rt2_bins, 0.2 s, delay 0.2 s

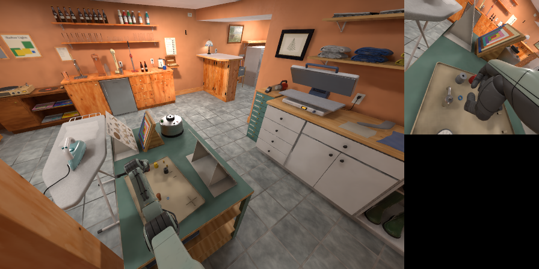R 67 781 67, 2 4 -100, 30 95 4, 5, tips 22 39 128, 24 74 130, 8 53 90, -13 49 80. Base. Head 57 36. Camera 77 74 830, 44 68 -59, 84 -54 0

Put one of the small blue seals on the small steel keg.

0 127 128 120 128 128 128 243 128 128 128 128 128 128 128 128 128 128 128 128 128 128 128 128 128
